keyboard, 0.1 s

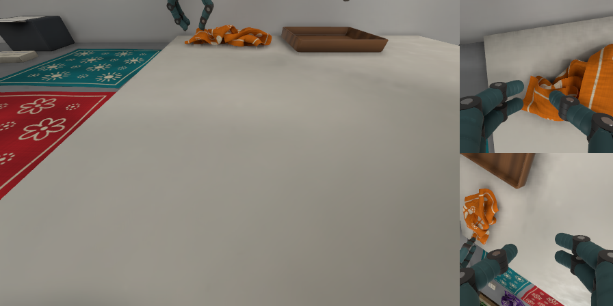R 175 -16 387, -42 87 24, 41 42 -81, 43, tips 0 -31 146, 12 30 147, -12 29 147. L -103 68 587, -1 93 37, 98 8 -17, 29, tips 0 24 146, 12 -23 147, -12 -23 147. Base. Head 0 45. Camera 916, 0 71 71, 100 0 0

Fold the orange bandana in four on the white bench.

R> x1 L> f7 s1 x1
